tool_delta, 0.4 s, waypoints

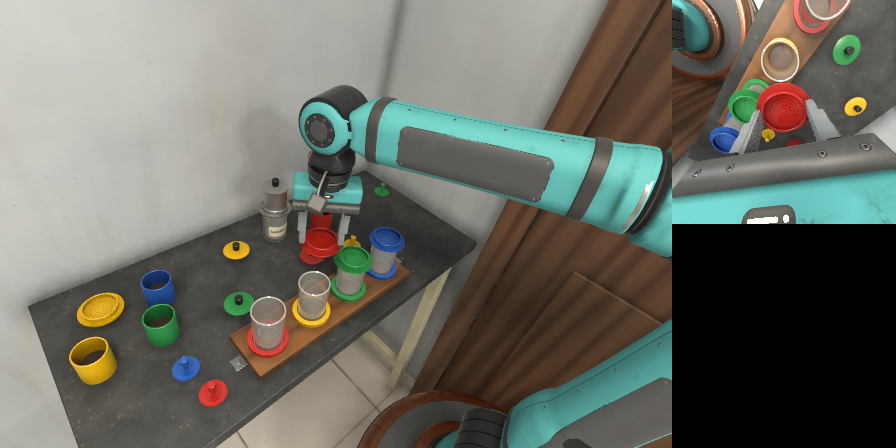R 26 447 505, 0 100 1, -100 0 -3, 59. Camera 613, 7 63 77, 99 -12 0

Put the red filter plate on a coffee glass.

R593565506500501518490
